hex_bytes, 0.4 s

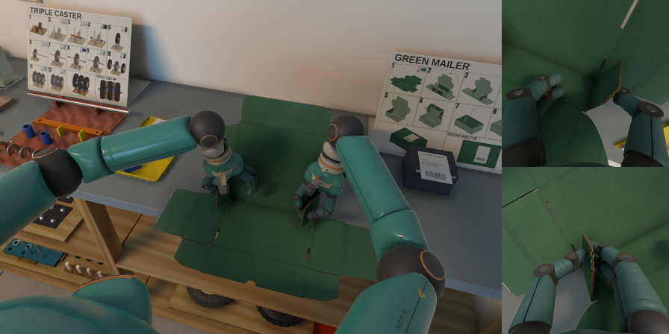R 154 642 524, -20 97 -11, -78 -10 62, 0, tips 0 -5 143, 12 8 147, -12 7 146. L -30 625 582, 20 96 20, -98 21 -2, 65, tips 0 42 146, 12 -40 147, -12 -40 147. Base. Camera 1551, 1 68 73, 100 -2 0

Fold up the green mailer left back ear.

7DC7E98AB7816A07CBFFF80084B7A88008678738008008008E77B38548297209B57DD8008017F4800800800800800800800800800
